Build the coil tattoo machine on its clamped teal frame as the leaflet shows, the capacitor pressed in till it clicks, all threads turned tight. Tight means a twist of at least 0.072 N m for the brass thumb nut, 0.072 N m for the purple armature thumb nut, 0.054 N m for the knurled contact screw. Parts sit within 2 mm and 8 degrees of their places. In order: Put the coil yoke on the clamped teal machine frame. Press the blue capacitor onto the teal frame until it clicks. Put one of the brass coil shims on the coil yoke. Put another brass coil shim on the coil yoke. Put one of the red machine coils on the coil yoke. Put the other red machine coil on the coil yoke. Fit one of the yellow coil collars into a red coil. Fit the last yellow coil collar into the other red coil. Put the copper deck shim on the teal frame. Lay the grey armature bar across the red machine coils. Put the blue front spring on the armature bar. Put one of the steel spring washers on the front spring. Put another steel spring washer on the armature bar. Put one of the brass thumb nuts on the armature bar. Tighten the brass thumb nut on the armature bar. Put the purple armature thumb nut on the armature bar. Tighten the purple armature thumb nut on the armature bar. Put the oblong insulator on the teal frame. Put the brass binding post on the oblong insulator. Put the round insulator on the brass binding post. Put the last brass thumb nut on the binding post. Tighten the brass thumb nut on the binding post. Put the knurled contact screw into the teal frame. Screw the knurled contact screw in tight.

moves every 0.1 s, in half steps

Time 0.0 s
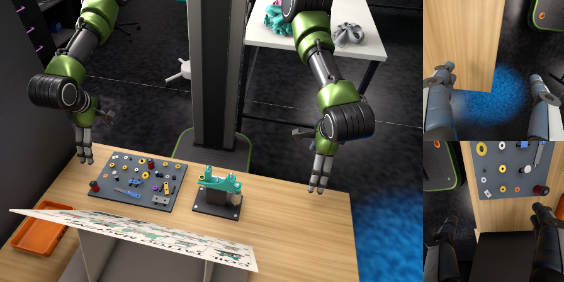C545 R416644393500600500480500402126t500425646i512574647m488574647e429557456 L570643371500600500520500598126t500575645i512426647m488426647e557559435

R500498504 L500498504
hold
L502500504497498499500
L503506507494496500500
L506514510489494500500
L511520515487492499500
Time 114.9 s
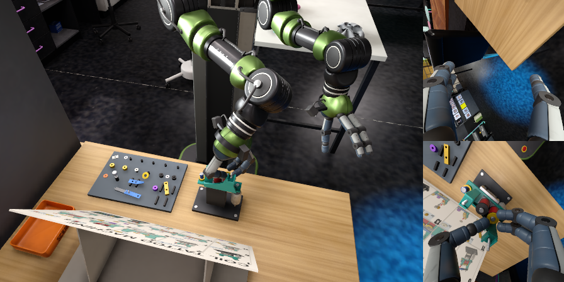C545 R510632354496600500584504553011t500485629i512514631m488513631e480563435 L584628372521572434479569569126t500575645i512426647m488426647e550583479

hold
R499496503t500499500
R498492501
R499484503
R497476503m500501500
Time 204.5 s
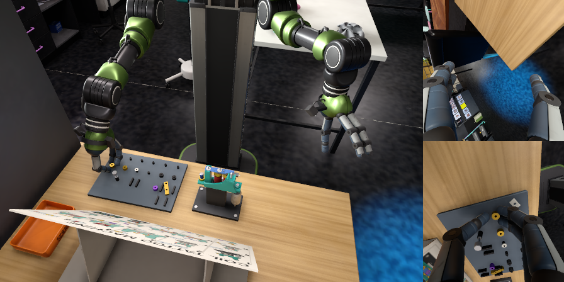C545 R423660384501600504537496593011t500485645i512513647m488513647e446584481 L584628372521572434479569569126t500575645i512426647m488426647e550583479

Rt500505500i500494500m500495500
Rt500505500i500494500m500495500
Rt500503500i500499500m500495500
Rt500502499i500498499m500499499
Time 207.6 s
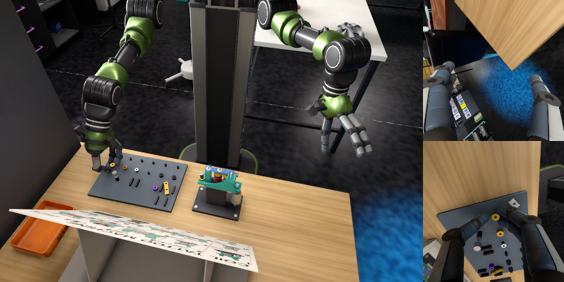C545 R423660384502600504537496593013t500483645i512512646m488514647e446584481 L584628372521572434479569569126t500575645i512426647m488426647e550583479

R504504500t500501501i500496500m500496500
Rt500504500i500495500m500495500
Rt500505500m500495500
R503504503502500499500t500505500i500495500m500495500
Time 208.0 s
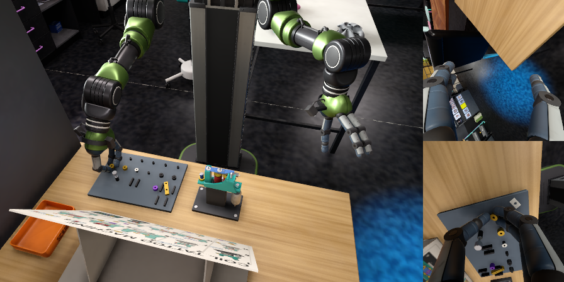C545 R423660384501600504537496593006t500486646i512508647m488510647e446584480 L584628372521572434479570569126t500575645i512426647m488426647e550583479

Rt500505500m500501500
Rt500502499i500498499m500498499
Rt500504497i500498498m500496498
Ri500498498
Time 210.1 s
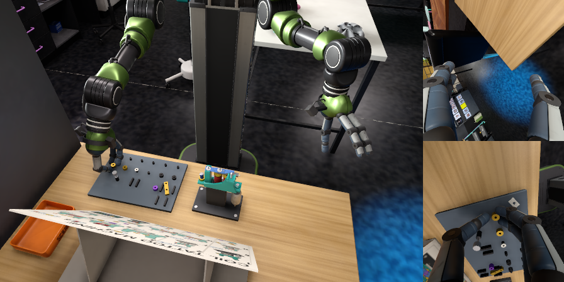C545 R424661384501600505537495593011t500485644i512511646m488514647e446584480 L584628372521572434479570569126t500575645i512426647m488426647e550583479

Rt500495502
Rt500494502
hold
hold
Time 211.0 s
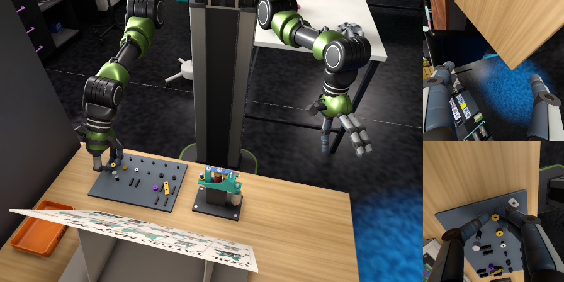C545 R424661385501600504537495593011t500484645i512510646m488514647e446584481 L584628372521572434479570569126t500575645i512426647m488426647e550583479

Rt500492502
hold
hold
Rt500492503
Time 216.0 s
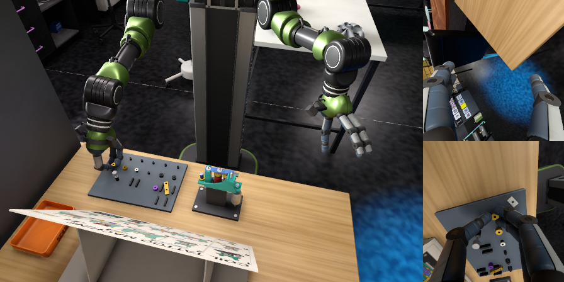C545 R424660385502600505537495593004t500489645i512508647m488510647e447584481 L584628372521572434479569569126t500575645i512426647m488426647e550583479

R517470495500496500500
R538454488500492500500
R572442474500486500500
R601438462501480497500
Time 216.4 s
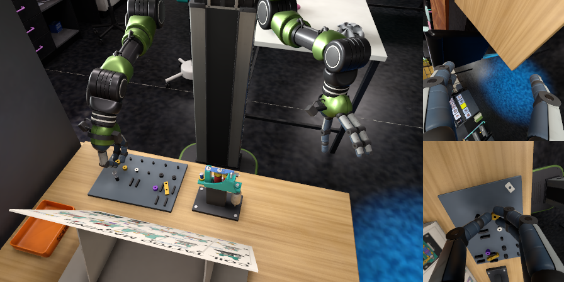C545 R432652382501600505532495595003t500489645i512508647m488510647e447584481 L584628372521572434479570569126t500575645i512426647m488426647e550583479

R622436454501474497500
R631436450501472497500
R633436449501472497500
R631436450501472497500
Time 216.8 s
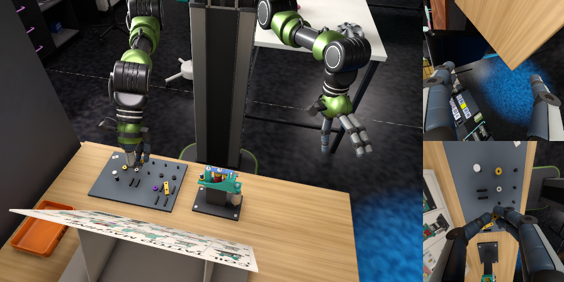C545 R453642373501600506516494598003t500489645i512508647m488510647e448584475 L584628372521572434479569569126t500575645i512426647m488426647e550583479

R631434450500472496500
R631434450500472496500
R631434450500472496500
R629436451501472497500
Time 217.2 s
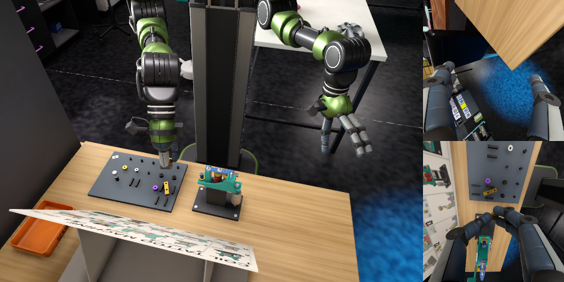C545 R475631364502600506500494600003t500489645i512508647m488510647e452582464 L584628372521572434479569569126t500575645i512426647m488426647e550583479

R627436451501472497500
R620442456501474497500
R596458464501478497500
R568478476499484498500
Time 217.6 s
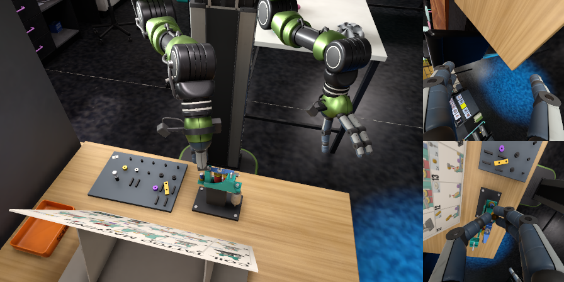C545 R494623357501600507485493599003t500489645i512508647m488510647e460577451 L584628372521572434479569569126t500575645i512426647m488426647e550583479

R536492487
hold
hold
R499498503499500498500
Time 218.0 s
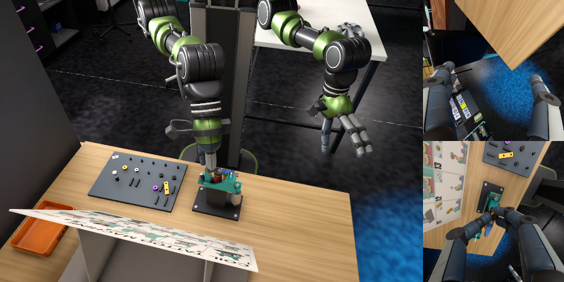C545 R498622356501600507483493598003t500489645i512508647m488510647e462576449 L584628372521572434479569569126t500575645i512426647m488426647e550583479

hold
hold
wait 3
R497500503i500495498
hold
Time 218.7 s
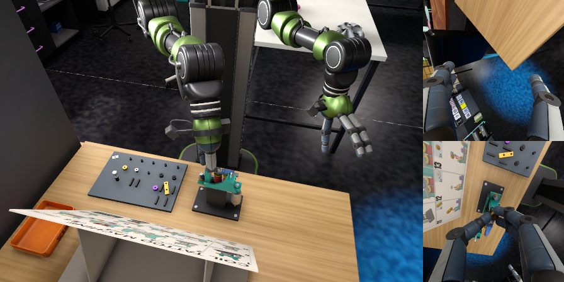C545 R498622356502600507483494598003t500489645i512508647m488510647e462576449 L584628372521572434479569569126t500575645i512426647m488426647e550583479

hold
hold
R497498503501500497500
R495500504
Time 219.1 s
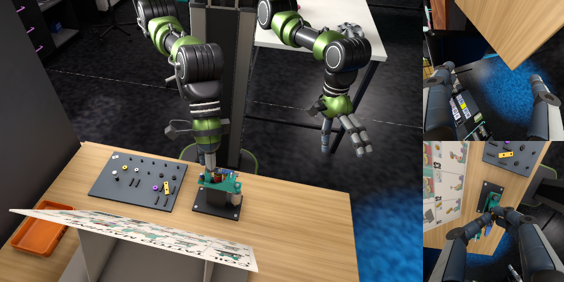C545 R498622356503600507483494598003t500489646i512507647m488510647e461576449 L584628372521572434479569569126t500575645i512426647m488426647e550583479

R495502504
R498506505
R500508504
R499508503
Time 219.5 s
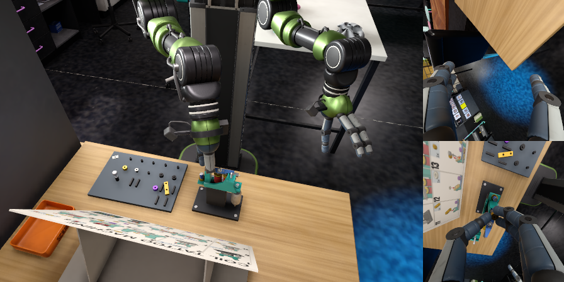C545 R497624356503600507483493598003t500488646i512507647m488510647e461576449 L584628372521572434479569569126t500575645i512426647m488426647e550583479

hold
R499502503
hold
hold
R498498505500550504500t500508497i500495498m500494498
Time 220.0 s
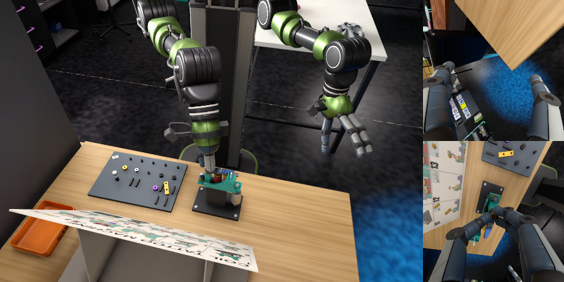C545 R497624356503600507484493598003t500488646i512507646m488510647e461576449 L584628372521572434479569569126t500575645i512426647m488426647e550583479

R498498505499598509500t500512495i500492496m500491496
R498498505499636509500t500513494i500491496m500490496
R498498505499650507500i500492496m500491496
R498498505498654505500t500513494i500493497
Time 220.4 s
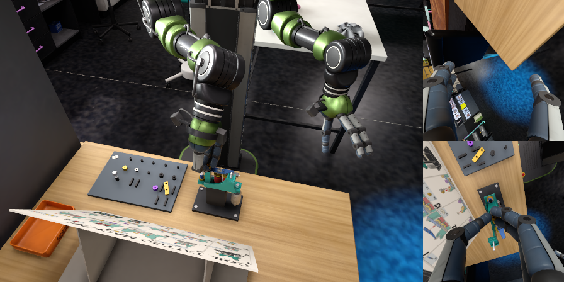C545 R497624356504600506555493583000t500489645i512502644m488508646e466574447 L584628372521572434479569569126t500575645i512426647m488426647e550583479

R496496506499656503500i500495498
R497496508499654503500i500501501m500491496
R497496508500646504500t500509496m500493497
R499496507502604504500t500503499i500501500m500497499
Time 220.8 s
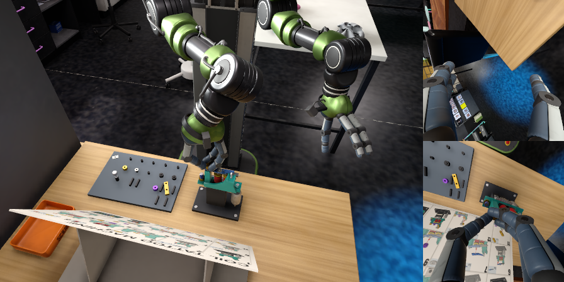C545 R497624357506600501597494522000t500490645i512499643m488508646e471568437 L584628372521572434479569569126t500575645i512426647m488426647e550583479

Rt500499500m500501500
R500494504t500497500i500502500m500502500
R500492504500496500500t500496500i500504500m500502499
R499494503500452500500t500496500i500506501m500503500
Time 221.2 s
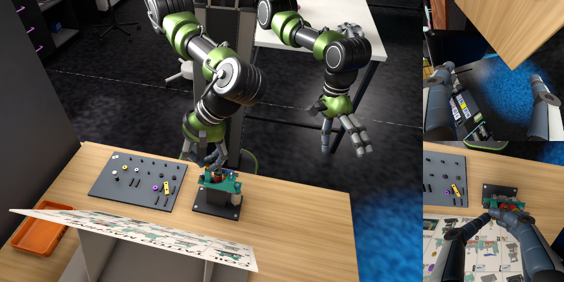C545 R497624357505600500600495500003t500486645i512501643m488511646e473566434 L584628372521572434479569569126t500575645i512426647m488426647e550583479

R498496501500406500500m500503500
R497498499500370500500t500499500i500508501
R499498498500354500500i500508502
R499498498498348501500i500508502m500501500
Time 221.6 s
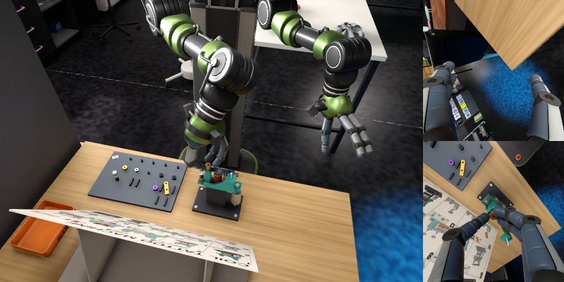C545 R497624357505600505581493558010t500484645i512508644m488514647e469571441 L584628372521572434479569569126t500575645i512426647m488426647e550583479

R499498498497348499500t500503501i500501503m500496500
R500500500497348499500t500504500i500499502m500495500
R502500499497356497500t500504500m500495500
R502502499497396497500t500500499i500495500m500495500
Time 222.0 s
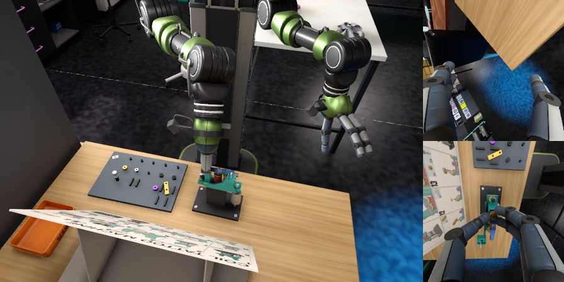C545 R497624356499600507498493600007t500486646i512510647m488510647e464576449 L584628372521572434479569569126t500575645i512426647m488426647e550583479

Ri500495500m500495500
Rt500501500i500499500m500499500
R499500503499504498500t500506498i500497498m500496498
R499500503500548500500t500511496i500493496m500493496
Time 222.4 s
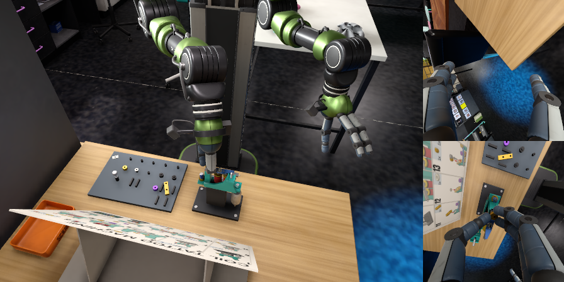C545 R498624356499600506486494599004t500487645i512508647m488508647e462576450 L584628372521572434479569569126t500575645i512426647m488426647e550583479

R497500503500596500500t500513494i500491495m500490495
R495498504500632500500t500512495i500492496m500491496
R495498504498648501500i500493497
R496498506499654503500i500495498
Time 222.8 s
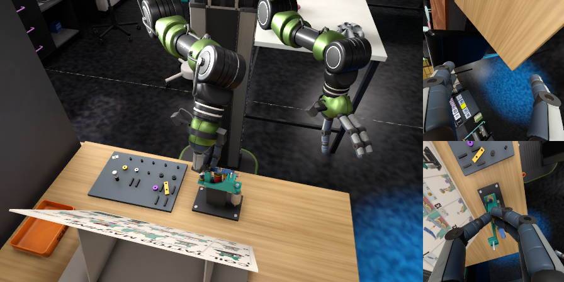C545 R497624356504600505555493583000t500489644i512503644m488507646e466574447 L584628372521572434479569569126t500575645i512426647m488426647e550583479

R496498506499654503500i500498499m500491496
R499498507499654503500
R499498507499646503500t500509497i500499500m500493497
R498496505502606504500t500503499i500499500m500498499
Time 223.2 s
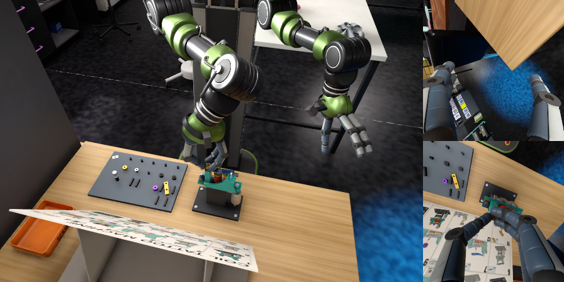C545 R497624357506600500597494522000t500489644i512504644m488507646e471568437 L584628372521572434479569569126t500575645i512426647m488426647e550583479

Rt500499500i500501500m500501500
R497494503t500498500i500502500m500502500
R497494503500496500500t500496500i500503500m500503500
R498494501500452500500i500503500
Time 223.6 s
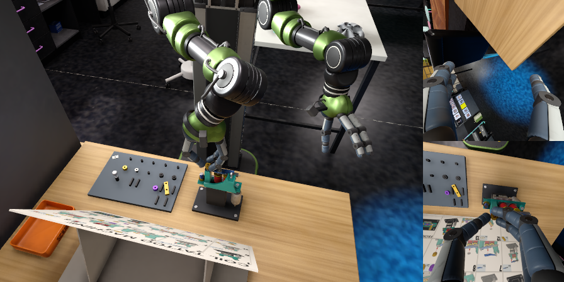C545 R497624357505600500600495500006t500486645i512506644m488511647e473566434 L584628372521572434479569569126t500575645i512426647m488426647e550583479

R498496501500404500500t500498500i500503500
R499498498500368500500t500501500
R500498500500352500500i500503500m500501500
R500498500498348501500t500501500i500505501m500503500
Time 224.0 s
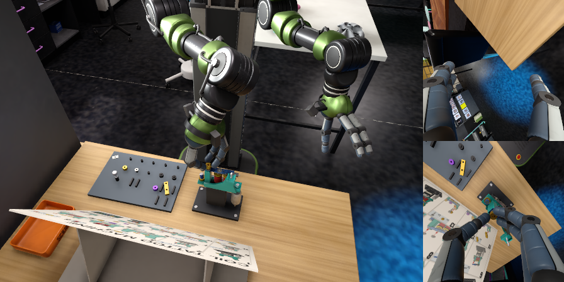C545 R497624357505600504581494558008t500486645i512508644m488512647e469571441 L584628372521572434479569569126t500575645i512426647m488426647e550583479

R500498500497348499500t500502501i500500502m500496500
R500500500497348499500t500499501i500499502
R502502499497356497500
R502502499497398497500t500499500i500496500m500495500
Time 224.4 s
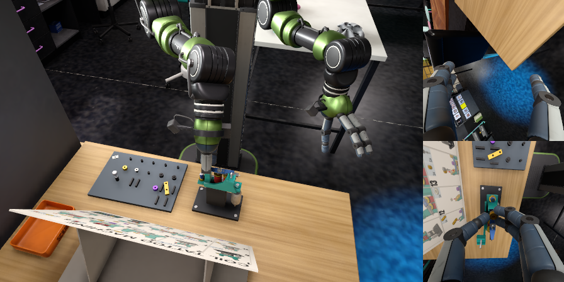C545 R498624357500600507507493600007t500485646i512509647m488509647e463576449 L584628372521572434479569569126t500575645i512426647m488426647e550583479

R500500500497446497500i500495500m500495500
Rt500506498i500497499m500497499
R498500501500504500500t500511496i500493497m500494497
R498500501500548500500t500514494i500491495m500492495
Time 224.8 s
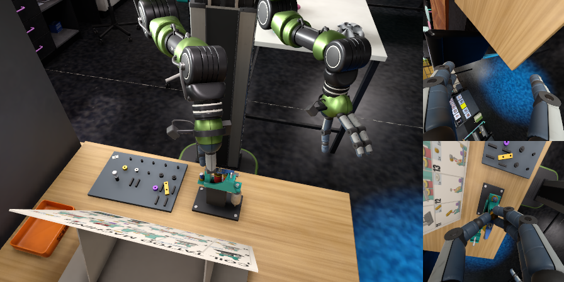C545 R498624356499600506486494599002t500488645i512507646m488507647e462577450 L584628372521572434479569569126t500575645i512426647m488426647e550583479

R497500503500596500500t500511495m500491495
R495500504500632500500t500511495i500492496m500489495
R496498506498648501500i500494498
R496498506499652503500t500511496
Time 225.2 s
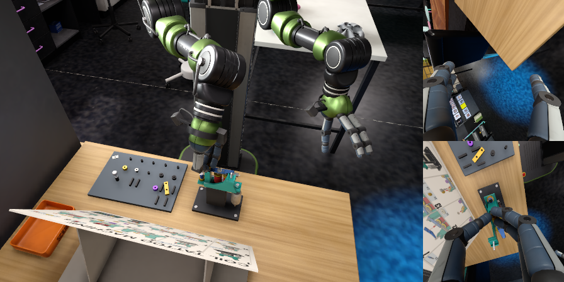C545 R497624356504600505555494583000t500489644i512504645m488507646e466574447 L584628372521572434479569569126t500575645i512426647m488426647e550583479

R496498506499654503500i500496499
R496498506501654502500
R496498506501646502500t500508497i500497499m500492497
R496496506502604504500t500503499i500499499m500497499
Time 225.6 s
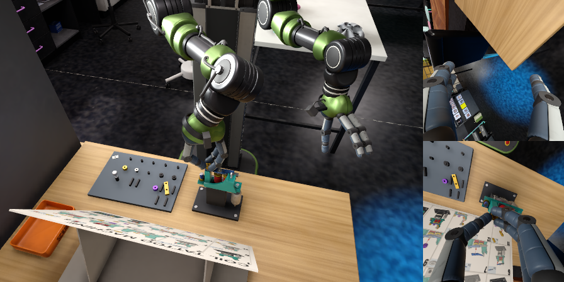C545 R497624357506600500599494512000t500489645i512504646m488507646e471568437 L584628372521572434479569569126t500575645i512426647m488426647e550583479

R498496505502556504500t500499500i500501500m500501500
Rt500497500i500502500m500502500
R497494503500496500500t500496500i500503500m500502499
R498494501500452500500i500503500m500502500
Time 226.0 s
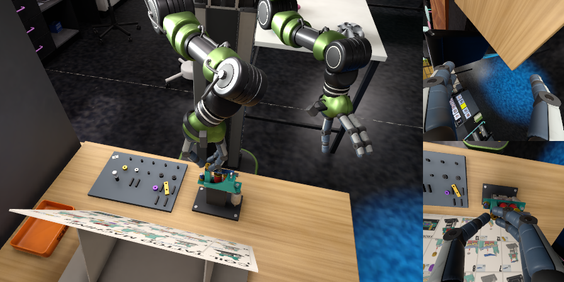C545 R497624357505600500600495500006t500485645i512506646m488510647e473566434 L584628372521572434479569569126t500575645i512426647m488426647e550583479

R498496501500404500500t500499500i500503500m500502499
R500498500500368500500t500502500
R500498500500354500500t500502500
R499498498500348500500t500501500i500505500m500503500
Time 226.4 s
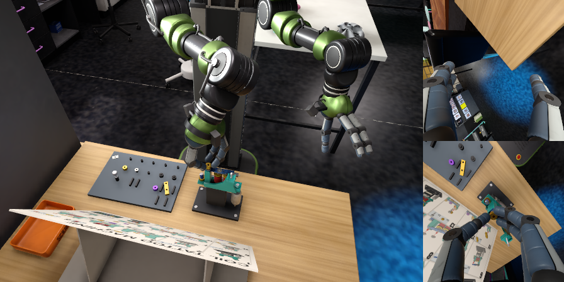C545 R497624357504600505574494566007t500486645i512509646m488512646e469571441 L584628372521572434479569569126t500575645i512426647m488426647e550583479

R499498498497348499500t500498501i500498501m500498501
R500500500497348499500m500497501
R502500499497356497500i500497501
R500500500497398497500i500495500m500495500
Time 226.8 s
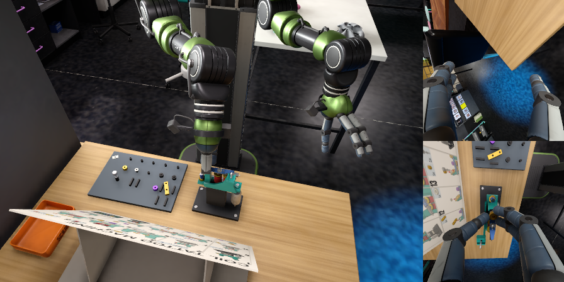C545 R498624356499600507498493600008t500484646i512508647m488510647e464576449 L584628372521572434479569569126t500575645i512426647m488426647e550583479

R500500500497444497500m500495500
Rt500502499i500498499m500499499
Rt500507498i500495498m500495498
Rt500512496i500492496m500492496
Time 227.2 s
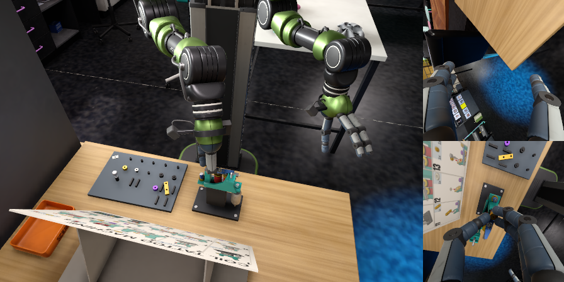C545 R498624356499600505483494598003t500487645i512506647m488508646e462577450 L584628372521572434479569569126t500575645i512426647m488426647e550583479

Rt500513495i500490496m500490496
Ri500490496
Ri500491496
hold
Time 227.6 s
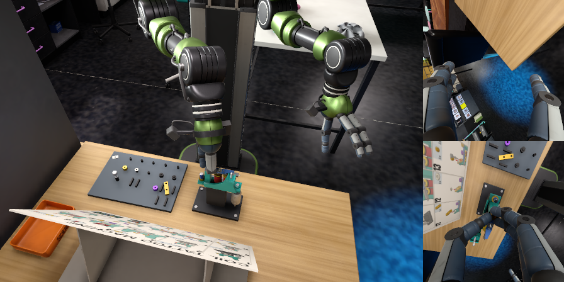C545 R498624356499600505483495598000t500489644i512503646m488507646e462577450 L584628372521572434479569569126t500575645i512426647m488426647e550583479

R499500503500502500500
R499500503500528500500
R497500503500574500500
R495500504500616500500
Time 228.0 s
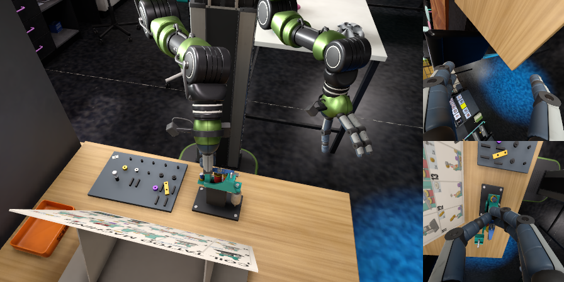C545 R497624356501600506506494600000t500489644i512501645m488507646e463576449 L584628372521572434479569569126t500575645i512426647m488426647e550583479

R495500504500640500500
R496500506499650503500t500511495i500497498m500490495
R496500506499654503500
R496498506499656503500
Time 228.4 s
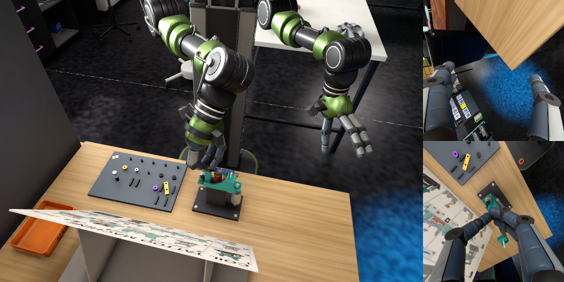C545 R497624357506600503579494561000t500489644i512500644m488507646e468572444 L584628372521572434479569569126t500575645i512426647m488426647e550583479

R499498507501656502500
R498498505502628504500t500505498i500499500m500494498
R498498505502580504500t500499500i500499500m500499500
R497496503t500498500i500501500m500501500
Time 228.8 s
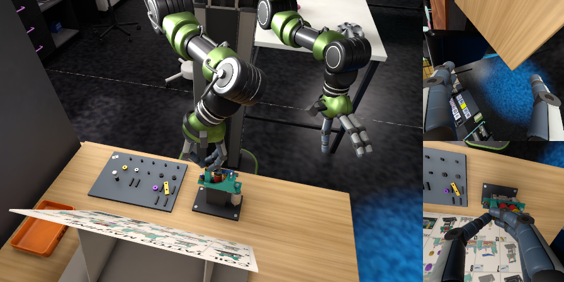C545 R497624357505600499600495499000t500488644i512501644m488509647e473566435 L584628372521572434479569569126t500575645i512426647m488426647e550583479

R497494503t500497500i500503500m500502500
R496494502502474499500t500497500i500505500m500503499
R498496501502426499500t500497500
R498498501500384500500t500501500m500502499
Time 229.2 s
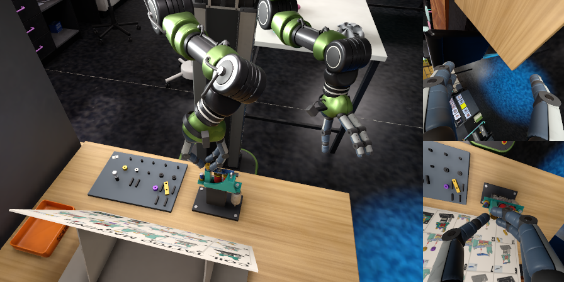C545 R497624357506600502598494520007t500484644i512504644m488511646e472567435 L584628372521572434479569569126t500575645i512426647m488426647e550583479

R500500500500360500500i500503500
R498498501498350501500i500501500m500501500
R500498500497348499500
R500500500497346499500t500497501i500500503m500497501
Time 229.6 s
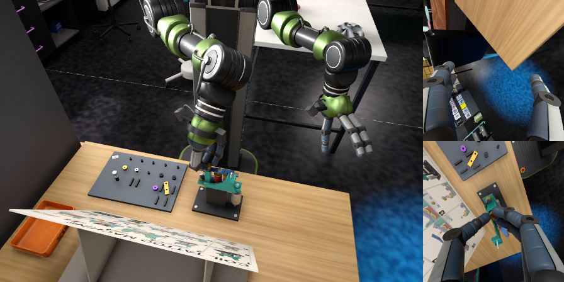C545 R497624357503600506549493587006t500486644i512506644m488512646e467573445 L584628372521572434479569569126t500575645i512426647m488426647e550583479

R502500499497348499500
R502502499497374499500i500499502m500496501
R499502498497422497500i500501500m500495500
Ri500500499m500494499
